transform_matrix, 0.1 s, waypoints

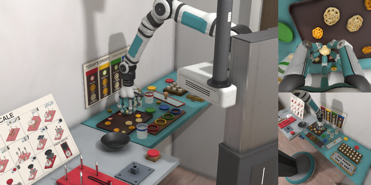R 613 187 33, 0 0 -100, 63 78 0, 31, tips 0 -23 147, 24 -8 146, 14 20 147, -14 18 146, -23 -8 146. Base. Camera -1065 1154 971, 78 -48 -40, -53 -85 -1
matrix: -0.776 0.631 -0.001 0.613 0.631 0.776 0.001 0.187 0.001 0.000 -1.000 0.033; gripper: 0.031; thumb: 0.000 -0.023 0.147; index: 0.024 -0.008 0.146; middle: 0.014 0.020 0.147; ring: -0.014 0.018 0.146; little: -0.023 -0.008 0.146
base: 0.000 0.000 0.000

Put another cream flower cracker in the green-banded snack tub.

matrix: -0.776 0.631 -0.003 0.624 0.631 0.776 0.001 0.172 0.003 -0.001 -1.000 0.083; gripper: 0.016; thumb: 0.000 -0.019 0.144; index: 0.021 -0.007 0.144; middle: 0.011 0.015 0.144; ring: -0.012 0.016 0.145; little: -0.018 -0.007 0.144
